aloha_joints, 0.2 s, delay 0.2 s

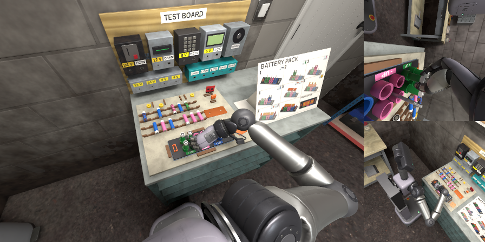R joints 139 120 45 139 -68 -68 -99, 333 -188 919, 59 23 -77, -34 94 2, 10, tips 11 23 104, 13 55 105, 6 36 57, -9 35 51. Torso joints 720. Base. Head -25 52. Camera 118 -34 1386, 56 -26 -79, -42 -91 0
[2.419, 2.096, 0.794, 2.420, -1.190, -1.190, -1.733, 0.13, 0.011, 0.023, 0.104, 0.013, 0.055, 0.105, 0.006, 0.036, 0.057, -0.009, 0.035, 0.051, 0.720, 0.000, 0.000, 0.000, -0.438, 0.908]

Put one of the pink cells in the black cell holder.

[2.459, 2.036, 0.851, 2.412, -1.128, -1.218, -1.652, 0.14, 0.012, 0.023, 0.104, 0.013, 0.055, 0.105, 0.006, 0.036, 0.062, -0.008, 0.034, 0.055, 0.720, 0.000, 0.000, 0.000, -0.438, 0.908]
